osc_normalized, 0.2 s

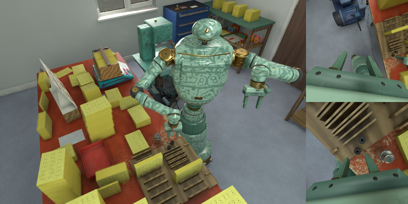R 412 -182 109, 1 1 -100, 14 -99 -1, 46. L 409 242 410, 25 0 -97, 0 -100 0, 58. Base. Camera 1195 -208 1156, -73 -9 -68, -8 100 -4

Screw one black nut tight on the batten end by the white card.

[0.000, -0.005, -0.181, -0.006, 0.013, 0.014, 0.16, 0.000, 0.000, 0.000, 0.000, 0.000, 0.000, -0.06, 0.000, 0.000, 0.000]
